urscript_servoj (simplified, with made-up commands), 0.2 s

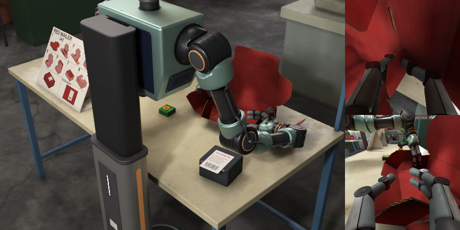R joints 10 10 63 93 -92 -20, 450 -91 84, 1 99 -11, 100 0 6, 28, tips 0 -23 145, 12 22 147, -12 22 147. L joints 12 0 83 29 -82 -95, 533 124 25, 22 -48 -85, 12 88 -46, 0, tips 0 4 143, 12 -8 148, -12 -9 146. Torso joints 766. Base. Camera -774 -1050 1048, 56 64 -52, 75 -66 -3
right: servoj([0.1787, 0.1755, 1.0936, 1.6219, -1.6117, -0.3567])
right: rq_move(198)
right: set_thumb([0.000, -0.023, 0.145])
right: set_index([0.012, 0.022, 0.147])
right: set_middle([-0.012, 0.022, 0.147])
left: servoj([0.2060, -0.0043, 1.4530, 0.5001, -1.4297, -1.6495])
left: rq_move(255)
left: set_thumb([0.000, 0.004, 0.143])
left: set_index([0.012, -0.008, 0.148])
left: set_middle([-0.012, -0.009, 0.146])
set_torso([0.766])
set_base([0.000, 0.000, 0.0000])

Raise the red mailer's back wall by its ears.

right: servoj([0.1336, 0.1755, 1.1468, 1.6293, -1.6051, -0.3440])
right: set_index([0.012, 0.022, 0.146])
left: servoj([0.2129, -0.0033, 1.4305, 0.5003, -1.4322, -1.6483])
left: set_thumb([0.000, -0.008, 0.138])
left: set_index([0.012, 0.023, 0.126])
left: set_middle([-0.012, 0.019, 0.128])
set_base([0.000, 0.000, 0.0002])
